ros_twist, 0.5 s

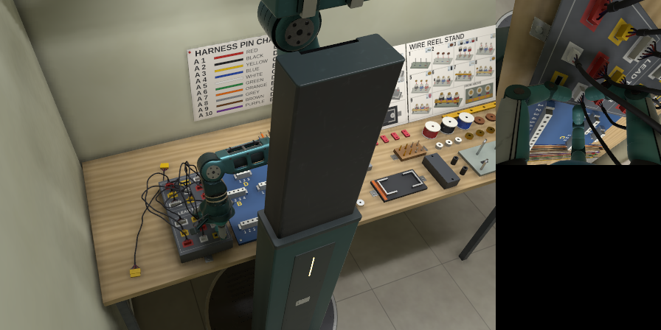R 80 183 838, 25 -1 -97, 97 -3 25, 24, tips 0 -19 137, 17 10 138, -19 11 140. Base. Camera -630 386 1924, 61 -26 -75, -38 -93 2

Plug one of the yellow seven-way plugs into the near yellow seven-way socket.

twist: {linear: {x: -0.038, y: -0.007, z: 0.018}, angular: {x: 0.00, y: 0.00, z: 0.00}}
gripper: {position: 0.023}
thumb: {thumb_x: 0.000, thumb_y: 0.000, thumb_z: 0.000}
index: {index_x: -0.001, index_y: 0.000, index_z: -0.002}
middle: {middle_x: 0.006, middle_y: -0.002, middle_z: -0.007}
cmd_vel: {linear: {x: 0.000, y: 0.000}, angular: {z: 0.000}}
